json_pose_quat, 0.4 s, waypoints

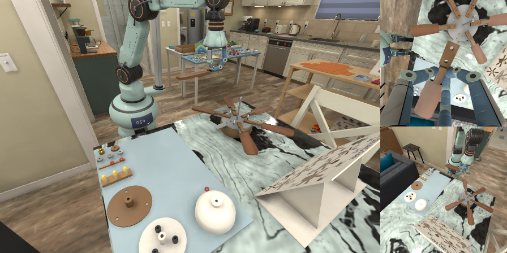R 464 240 356, 1 1 -100, 98 -17 0, 9, tips 0 -20 145, 10 5 142, 0 6 144. Base. Camera 1040 -265 574, -69 45 -57, 55 83 0
{"arm": {"position": [0.464, 0.240, 0.356], "rotation": [0.001, -0.766, -0.643, -0.005], "gripper": 0.009, "thumb": [0.000, -0.020, 0.145], "index": [0.010, 0.005, 0.142], "middle": [0.000, 0.006, 0.144]}, "base": [0.000, 0.000, 0.000]}

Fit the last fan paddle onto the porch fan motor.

{"arm": {"position": [0.509, 0.269, 0.230], "gripper": 0.023, "thumb": [0.000, 0.008, 0.129], "index": [-0.017, -0.010, 0.120], "middle": [0.027, -0.015, 0.115]}}
